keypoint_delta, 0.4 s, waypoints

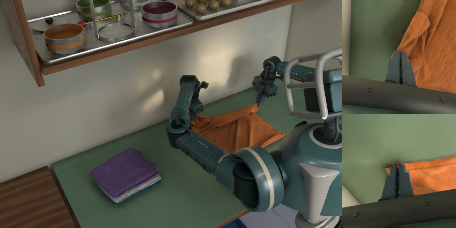R 367 1019 1445, -17 98 3, 50 11 -86, 4. L 57 999 1330, 9 97 22, 49 15 -86, 2. Base. Camera 1075, -2 59 80, 100 4 0

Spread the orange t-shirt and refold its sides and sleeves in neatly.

R502500498497500501502500493 L505497492499498502503500495
